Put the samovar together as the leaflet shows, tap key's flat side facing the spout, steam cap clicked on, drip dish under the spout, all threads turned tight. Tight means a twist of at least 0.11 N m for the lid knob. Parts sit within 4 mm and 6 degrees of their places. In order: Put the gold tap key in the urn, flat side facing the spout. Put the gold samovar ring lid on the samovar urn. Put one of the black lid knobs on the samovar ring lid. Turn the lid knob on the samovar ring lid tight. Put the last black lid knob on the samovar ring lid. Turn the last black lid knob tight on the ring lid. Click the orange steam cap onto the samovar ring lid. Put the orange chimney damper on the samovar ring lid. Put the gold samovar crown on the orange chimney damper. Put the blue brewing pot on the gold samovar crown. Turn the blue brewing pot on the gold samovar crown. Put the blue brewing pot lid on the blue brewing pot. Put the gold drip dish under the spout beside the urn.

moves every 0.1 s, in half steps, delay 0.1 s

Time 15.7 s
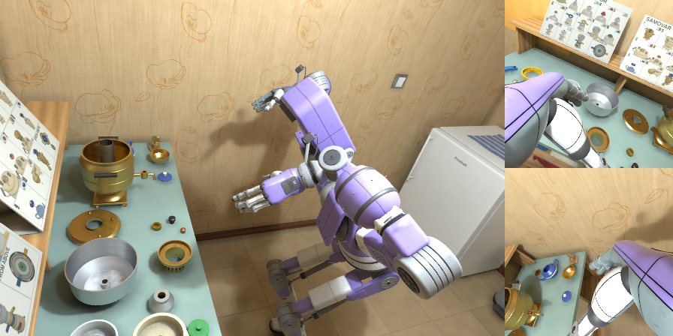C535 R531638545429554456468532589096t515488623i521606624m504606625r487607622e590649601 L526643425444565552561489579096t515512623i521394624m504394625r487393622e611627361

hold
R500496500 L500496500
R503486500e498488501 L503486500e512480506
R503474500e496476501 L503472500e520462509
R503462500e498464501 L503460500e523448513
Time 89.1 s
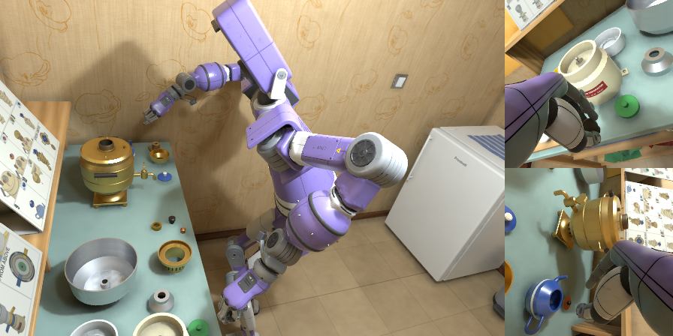C535 R421683568436576512482500402014t515526624i515567625m506544575r490541566e516632623 L519702377502600498581500559017t515469624i524438625m506435625r490457556e573590389

L389488537498492501500t501484495
L392486538500494500500i499507498m500509496
L390484539501494502500
L388484543500494503500
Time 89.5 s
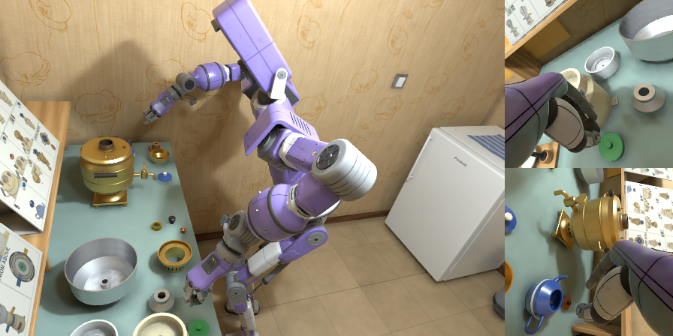C535 R421683568436576512482501402014t515526624i515567625m506544575r490541566e516632623 L500700384502600497578500563017t515468624i523438625m506435625r490457556e561593383

L393484542500494503500
L395482545500494500500
L395478551
L399478553
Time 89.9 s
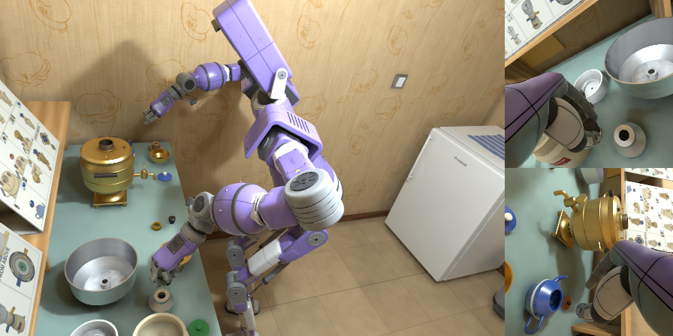C535 R421683568436576512482500402014t515526624i515567625m506544575r490541566e516632623 L475696394502600498574500567017t515468624i524438625m506435625r490457556e546616374

L401476556500498503500
L405474560
L410472567e397622534
L414470571500502500500
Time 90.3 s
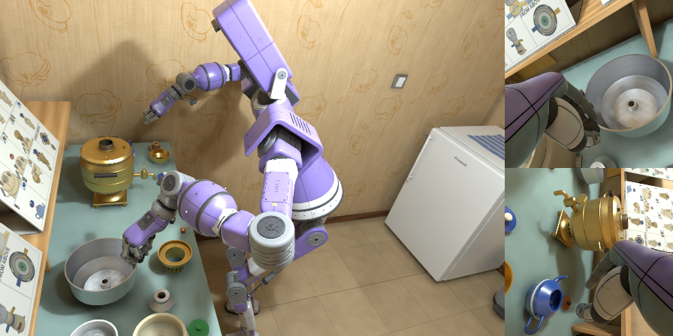C535 R421683568436576512482501402014t515526624i515567625m506544575r490541566e516632623 L454691406502600498574500568017t515468624i524438625m506435625r490457556e528645377

L419466578500504500500t500487496i499505498m500508497
L426462584501504502500t500488497m500507498
L435458588500504503500t500489497i499504499m500506498
L443456592498504501500e399506563
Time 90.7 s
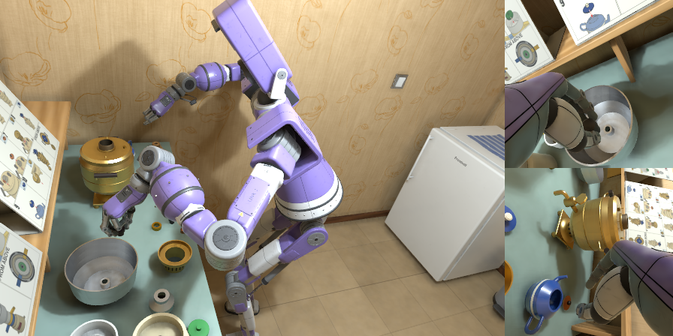C535 R421683568436576512482501402014t515526624i515567625m506544575r490541566e516632623 L438683423501600499575500566017t515469624i523438625m506435625r490457556e505656389

L450454594500502500500t500488496m500507497e402476560
L454452596501500502500t501486496i499506498m500508497e407450556
L452452597501496502500t501485495i499507498m500509496e408424555
L452452594501488502500t501484495e413406561
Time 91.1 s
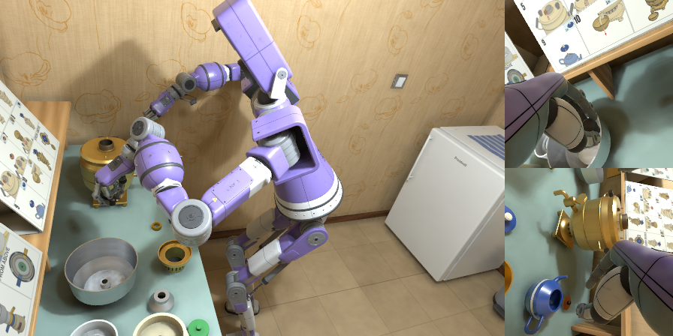C535 R421683568436576512482501402014t515526624i515567625m506544575r490541566e516632623 L428674442501600499576500565017t515468624i523438625m506435625r490457556e485647402

L450450591501482502500e421402574
L448454592501476502500e430408589
L448462595503472500500e438420605
L450466601502470503500e448428618
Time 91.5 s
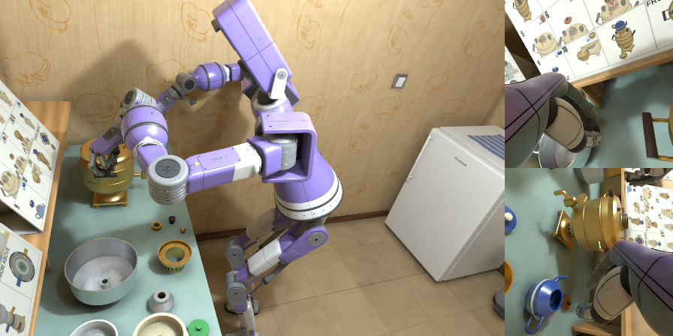C535 R421683568436576512482501402014t515526624i515567625m506544575r490541566e516632623 L417665461501600499565500576017t515468624i523438625m506435625r490457556e469628420

L459482599501470502500e462442620
L469496596501474502500e475448617
L479514576501480502500e486464595
L488528540e496480549
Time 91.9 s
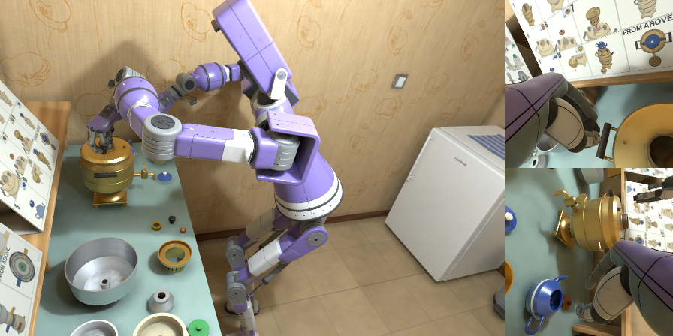C535 R421683568436576512482500402014t515526624i515567625m506544575r490541566e516632623 L409662482500600500549500587017t515468624i523438625m506435625r490457556e464617444

L497532510501498502500e498492514
hold
L500504497t501487496i499505498m500508497
Lt500489497i499504499m500507498
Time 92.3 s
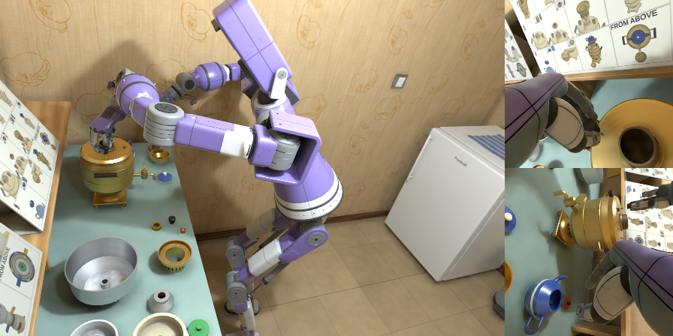C535 R421683568436576512482500402014t515526624i515567625m506544575r490541566e516632623 L408666484500600500547500588017t515468624i523438625m506435625r490457556e464616445

hold
L498502501
L498504504
L497508505500498500500e500492510
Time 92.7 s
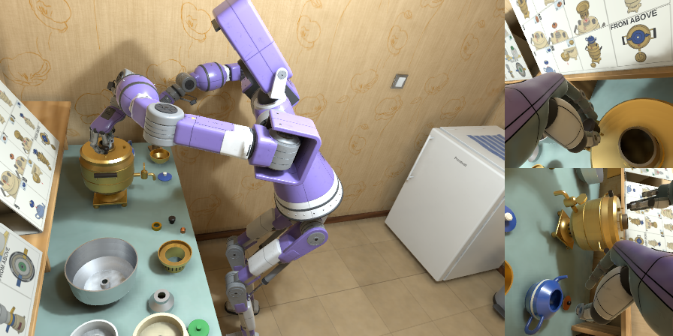C535 R421683568436576512482500402014t515526624i515567625m506544575r490541566e516632623 L408667485500600500547500588017t515469624i523438625m506435625r490457556e464617446

L497510502e499490511
L498508501e499496506
L500510500e498500504
L500510500
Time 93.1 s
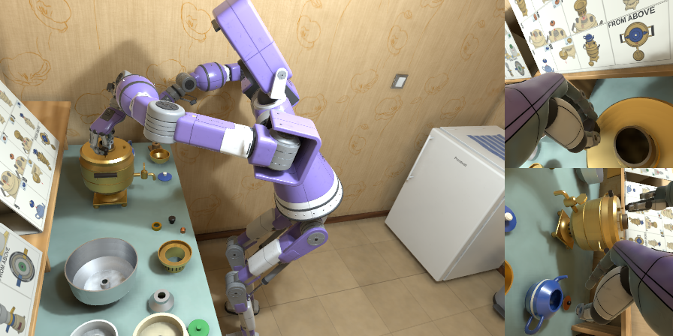C535 R421683568436576512482500402014t515526624i515567625m506544575r490541566e516632623 L408669485500600500546500589017t515469624i523438625m506435625r490457556e464615447

L500510500
L500510500
L500512500499500498500
L500500500500500500500t501489497m500507497
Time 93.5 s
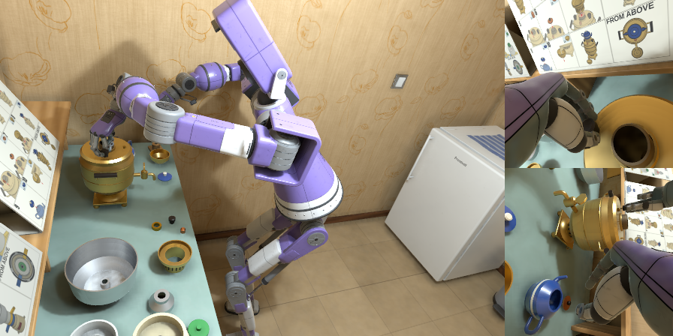C535 R421683568436576512482500402014t515526624i515567625m506544575r490541566e516632623 L408670485500600500546500589017t515469624i523438625m506435625r490457556e464616447

hold
hold
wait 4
L502500499499500498500
L500504497
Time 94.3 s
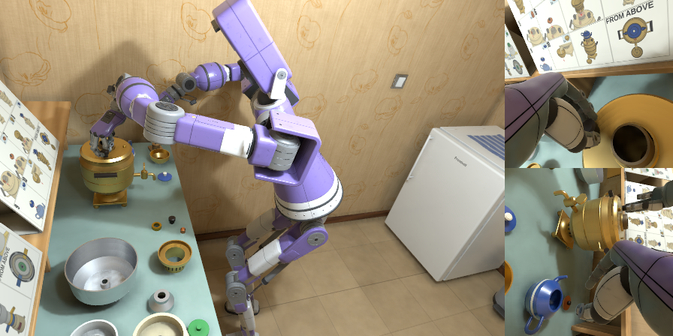C535 R421683568436576512482500402014t515526624i515567625m506544575r490541566e516632623 L408670485500600500546500589017t515469624i523438625m506435625r490457556e464616447

L500506497
L500506500
hold
L500502500
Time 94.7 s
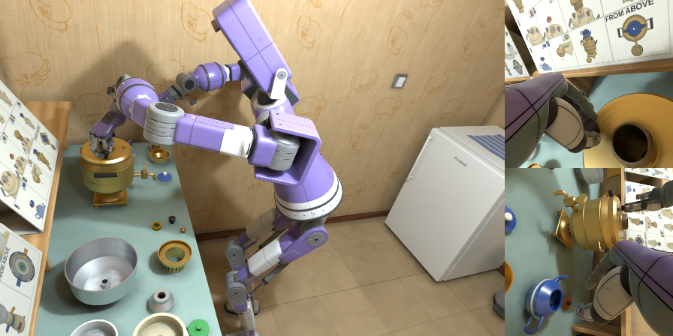C535 R421683568436576512482500402014t515526624i515567625m506544575r490541566e516632623 L408671485500600500546500589017t515469624i523438625m506435625r490457556e463617447

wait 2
L502502499500524500500t502487496i499505498m500507497
L502502499500550500500t502485495i499506498m500508497
L502502499502578499500t502484495i499507498m500509497
L502502499502600499500t501484495e519488408
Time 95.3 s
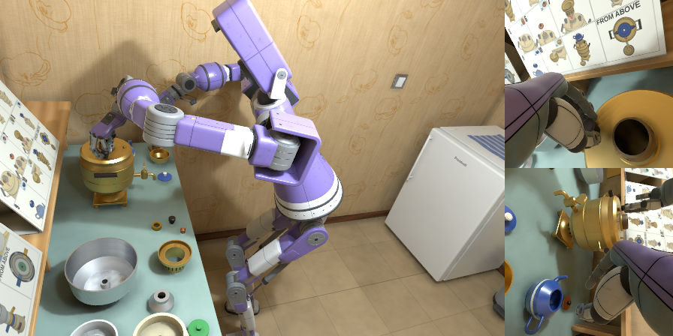C535 R421683568436576512482500402014t515526624i515567625m506544575r490541566e516632623 L408671485500600499565500576017t516469624i523438625m506435625r490457556e465616438

L502502499502612499500t500484495
L502502499502614499500e532498403
L502502499502614499500
L503502498503614500500
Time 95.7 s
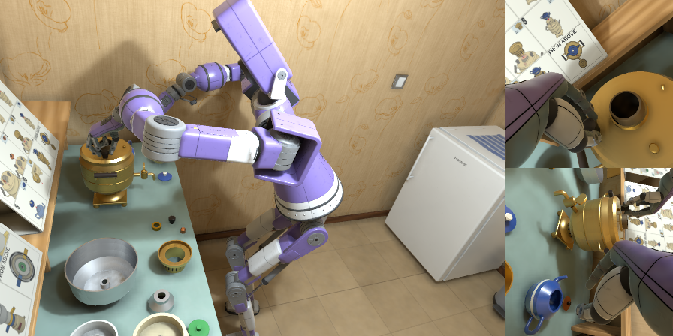C535 R421683568436576512482500402014t515526624i515567625m506544575r490541566e516632623 L409671485501600499598499518017t516469624i523438625m506436625r490457556e469615423

L502502496503606500500
L500502497503596500500e517520466
L499502496502592499500
L498502497502592499500
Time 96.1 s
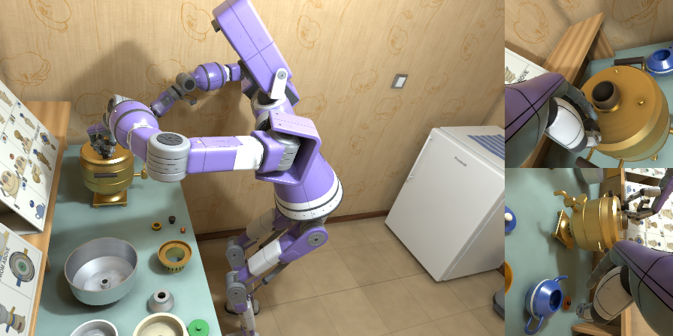C535 R421683568436576512482500402014t515526624i515567625m506544575r490541566e516632623 L409671485501600499579499439017t516469624i523438625m506436625r490457556e474620411

L498502497503584500500
L499502498503556500500
hold
L500502500500504500500
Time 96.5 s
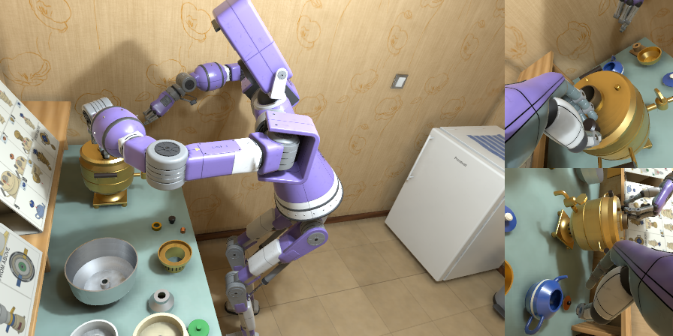C535 R421683568436576512482500402014t515526624i515567625m506544575r490541566e516632623 L409671484500600500542500409017t516469624i523438625m506436625r490457556e473625414

hold
Lt499488496i499505498m500506497
L499502498t499496499i500502499m500502499
Lt500501500i500499500m500499500
L499502498499498498500t500501500i500499500m500499500
L499502498499490498500t500502500i500498500m500498500
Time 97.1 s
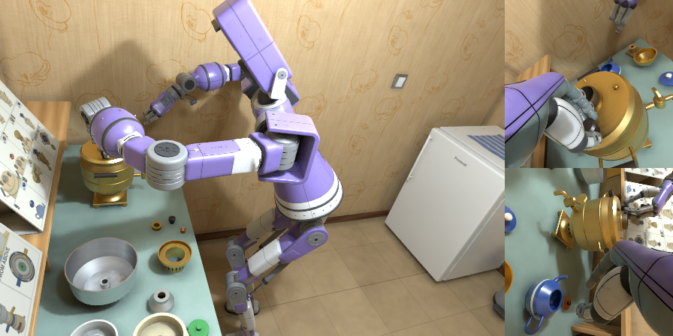C535 R421683568436576512482500402014t515526624i515567625m506544575r490541566e516632623 L409671484501600500542500409020t517470624i524437625m506434625r490457556e473625414

L499502498500462500500t500502500i500498500m500498500
L500500500500432500500t500505500i500495500m500496500r500501502
L501498502500414500500t499504500i499495500r500501505
L500498503500412500500m500499500r500503506
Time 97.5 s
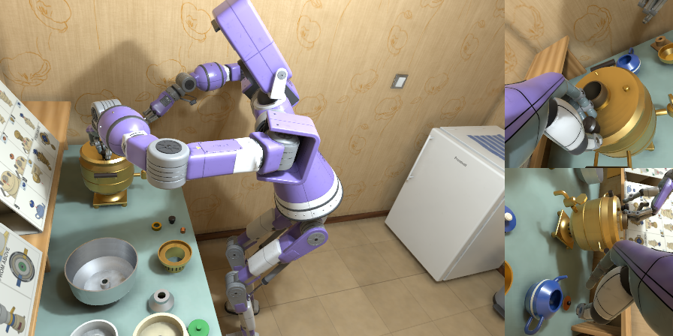C535 R421683568436576512482500402014t515526624i515567625m506544575r490541566e516632623 L409672484501600499575499434028t516474624i524432625m506430625r490458558e474620411

L498500504501408502500i500499500r500502506
L498500501498404501500t499501500r500501505
L498498501498400501500m500500501r500500504
L498498501498402501500e471486566
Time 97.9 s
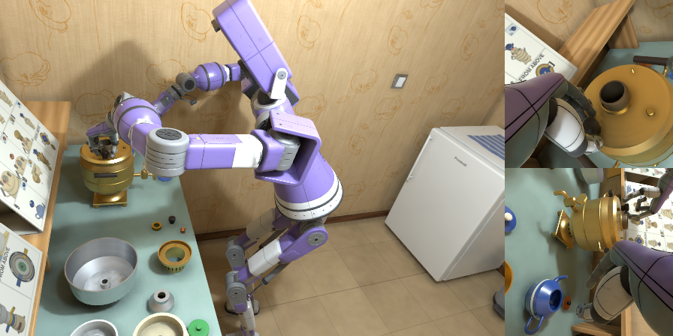C535 R421683568436576512482500402014t515526624i515567625m506544575r490541566e516632623 L409672484501600500600499494030t515475624i524431625m506431625r490460565e471616417

L498500501500400500500
L498500501500398500500e470496588
L500500503497400500500
L500500503497400500500e477508600
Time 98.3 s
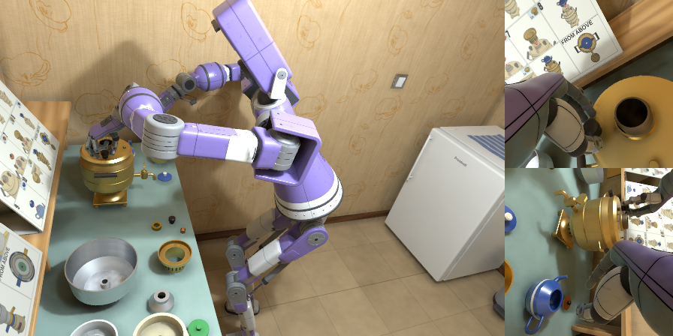C535 R421683568436576512482500402014t515526624i515567625m506544575r490541566e516632623 L408671484500600500579500561030t515476624i524431625m506430626r490460566e466616434

L501502502499400498500
L503502500499400498500e490506603
L504502502499426498500
L501498502500466500500e498494540
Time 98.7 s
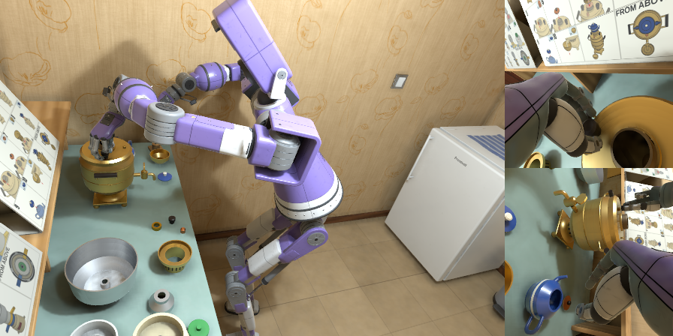C535 R421683568436576512482500402014t515526624i515567625m506544575r490541566e516632623 L408671484500600500526500597030t515476624i524431625m506430626r490460566e463617452

hold
L500500500500500500500
Lt500499500m500501500
Lt500495500i500504500m500506500
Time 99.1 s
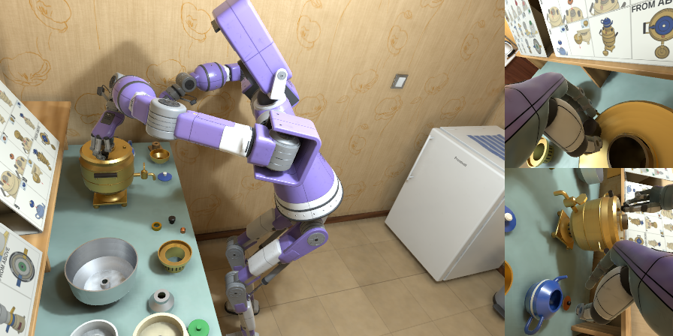C535 R421683568436576512482500402014t515526624i515567625m506544575r490541566e516632623 L408672484500600500522500598030t515476624i524431625m506431626r490460566e463617454

L500500500
Lt500495500i500504500m500506500
Lt500496500i500504500m500506499
Lt500501500i500504500m500501499
Li500504500
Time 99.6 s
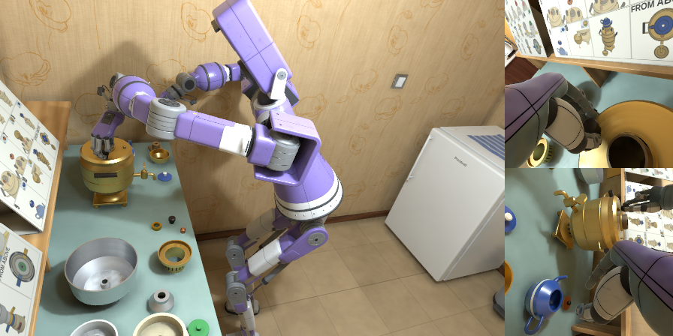C535 R421683568436576512482500402014t515526624i515567625m506544575r490541566e516632623 L408672484500600500522500597020t515472625i524436625m507437626r490460566e463617454

Lt500497499i499500500m500502499
L500500500t501489497i499502499m500506498r500500499
Lt501484496i499504498m499508498r500500497
Lt501486497
L500500500500512500500i500505499r500500497
L500500500500534500500r500500497
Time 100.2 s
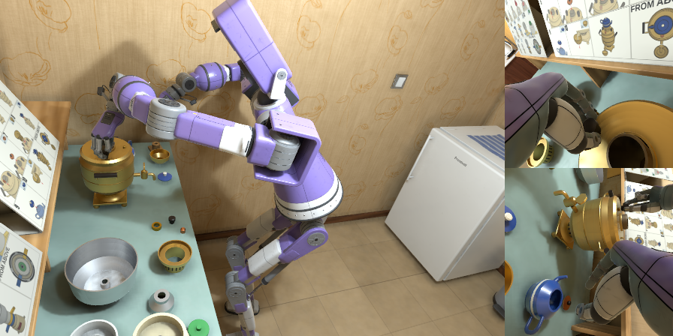C535 R421683568436576512482500402014t515526624i515567625m506544575r490541566e516632623 L408672485500600500525500597018t515470624i523437625m506437626r490460563e463616453

L499500498500564500500m500507497
L499500498500588500500r500500497e509478418
L499500498500602500500t499486496i499505498r500499497
L500500500502606499500t499484495i499506498m500508497
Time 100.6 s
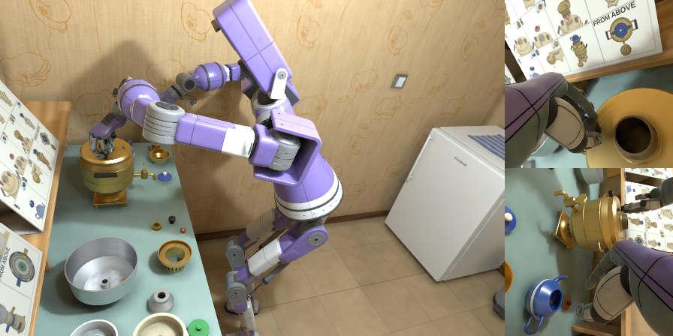C535 R421683568436576512482500402014t515526624i515567625m506544575r490541566e516632623 L408672485500600499574500568017t516470625i524438625m506438625r490459559e465613438

L502500499502604499500t499483495i499507498r500499498e525496406
L502500499502608499500t499483494m500509496r500499498
L502500499502606499500e530508419
L500500500502608499500r500499499
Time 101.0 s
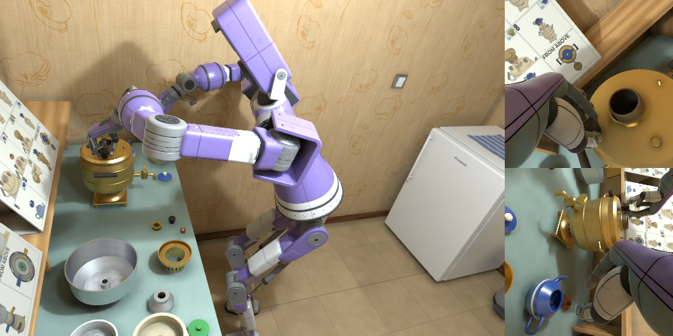C535 R421683568436576512482500402014t515526624i515567625m506544575r490541566e516632623 L408672484501600499600499509017t516469624i524438625m506437626r490458557e469613423

L500500500503602500500
L499500498503594500500
L499500498503592500500
L499500498502588499500
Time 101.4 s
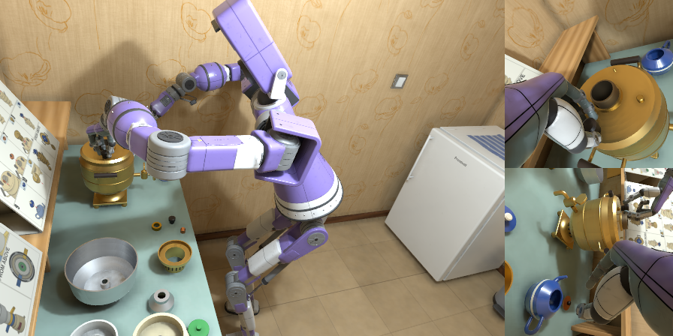C535 R421683568436576512482500402014t515526624i515567625m506544575r490541566e516632623 L409672484500600499576499435017t516469624i524438625m506438625r490457556e474619412

L497500500502586499500
L498500501503560500500e488540520
L500500500503528500500
Lt498485495m500508497r500499499
